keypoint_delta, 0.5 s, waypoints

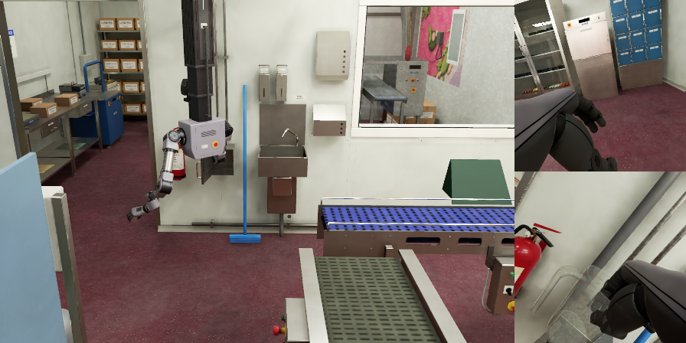R -416 1000 3918, -3 91 40, -9 -41 91, 0, tips 15 40 123, 21 54 125, 5 52 124, -12 43 56, -28 40 51. L -922 1474 3193, -38 85 36, 91 29 29, 46, tips 15 -16 124, 23 -77 125, 5 -77 126, -14 -78 121, -35 -78 109. Base. Camera 2116, 0 33 94, 100 0 0

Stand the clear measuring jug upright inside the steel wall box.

R565580489508500502512500502t505531483i498481491m500484490r500500500l500499501 L501499501504502501496500498t500500500i500500500m500501500r500500500l500500500 B500500500
